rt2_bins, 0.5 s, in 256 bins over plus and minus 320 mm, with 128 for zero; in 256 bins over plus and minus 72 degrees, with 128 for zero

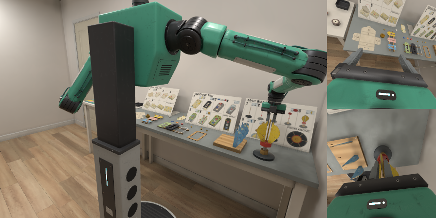R 516 -565 190, 0 0 -100, -6 -100 0, 15. L 330 559 302, 76 -22 -61, -17 -97 15, 110. Base. Camera -557 -529 500, 81 53 -26, 55 -83 2

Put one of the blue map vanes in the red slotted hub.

0 118 144 151 128 129 94 214 128 128 128 128 128 128 0 128 128 128
